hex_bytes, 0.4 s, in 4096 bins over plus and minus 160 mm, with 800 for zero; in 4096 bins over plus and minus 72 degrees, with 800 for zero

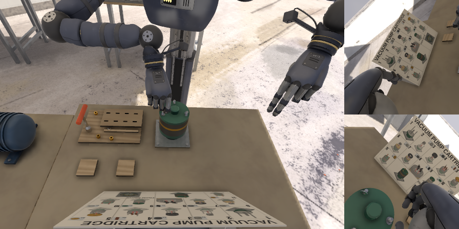R -3 468 446, 0 100 0, 28 0 -96, 15, tips 17 26 106, 17 68 107, 6 43 74, -10 41 66, -21 39 59. L 322 341 377, 0 100 0, 62 0 78, 96, tips 15 12 123, 23 -105 125, 7 -106 126, -10 -40 66, -21 -39 60. Base. Camera 1490, 5 75 66, 100 -6 0

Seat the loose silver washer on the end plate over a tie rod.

91A8BE8018008017C29C97DF7358827E58E888F800800800800800800800800800800800800800800800000800800800800800800800800800800800800800800800800800800
